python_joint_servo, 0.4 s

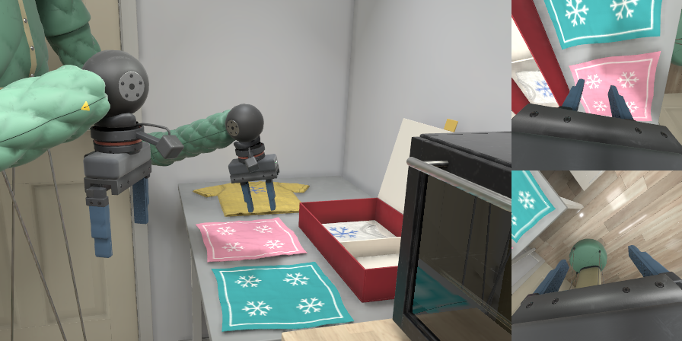R joints 16 48 -36 133 51 -107 57, 500 -240 247, -1 0 -100, 0 -100 -1, 110. L joints 7 26 -24 116 18 -102 -61, 625 227 132, 19 8 -98, -98 3 -19, 45. Torso joints 938. Base. Camera 792 -810 506, -17 95 -26, 98 18 1
right.servo_j([0.283, 0.834, -0.635, 2.327, 0.887, -1.871, 0.988])
right.gripper.move(0.110)
left.servo_j([0.129, 0.446, -0.421, 2.020, 0.308, -1.788, -1.060])
left.gripper.move(0.045)
torso.move(0.938)
base.move(0.000, 0.000, 0.000)

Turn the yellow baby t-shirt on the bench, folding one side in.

right.servo_j([0.285, 0.832, -0.637, 2.324, 0.886, -1.873, 0.988])
left.servo_j([0.130, 0.446, -0.420, 2.017, 0.310, -1.787, -1.062])
base.move(0.005, 0.000, 0.042)
